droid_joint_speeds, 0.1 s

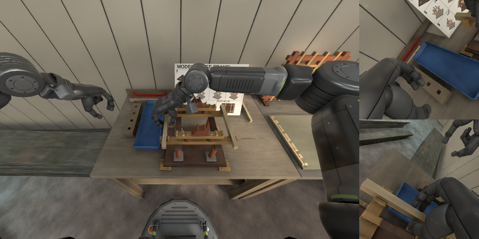R joints 104 24 -97 101 108 -48 -17, 414 58 973, 1 1 -100, 2 100 1, 24, tips 15 27 125, 24 66 126, 7 66 125, -10 41 64, -22 40 57. L joints 103 77 -84 121 87 -67 21, 432 289 1022, -1 0 -100, -91 42 1, 34, tips 15 -22 124, 23 -71 125, 7 -71 125, -10 -40 66, -22 -39 59. Torso joints 262. Base. Head 0 45. Camera 106 2 1348, 66 0 -75, 0 -100 0

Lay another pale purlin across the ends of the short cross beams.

[0.13, 0.00, 0.15, -0.03, 0.15, -0.18, 0.01, 0.76, 0.000, 0.000, 0.000, 0.000, 0.000, 0.000, 0.000, 0.000, 0.000, 0.000, -0.001, 0.009, 0.000, 0.000, 0.000, 0.00, 0.00, 0.00, 0.00, 0.00, 0.00, 0.00, 0.64, 0.000, 0.000, 0.000, 0.000, 0.000, 0.000, 0.000, 0.000, 0.000, 0.000, 0.000, 0.000, 0.000, 0.000, 0.000, 0.000, 0.000, 0.000, 0.00, 0.00, 0.00]
